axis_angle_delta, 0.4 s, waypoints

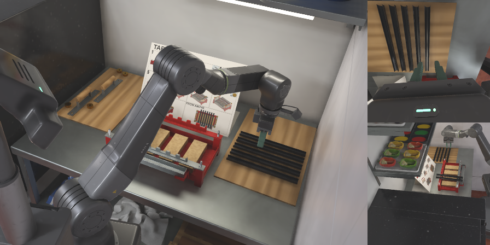R 485 -480 157, 0 0 -100, -99 17 0, 30. Base. Camera -506 -308 982, 78 8 -62, 15 -99 6

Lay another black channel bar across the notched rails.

position: -0.1 -2.6 -2.5; rotation: -0.04 0.01 -1.00 6.4
base: 0.0 0.0 0.0
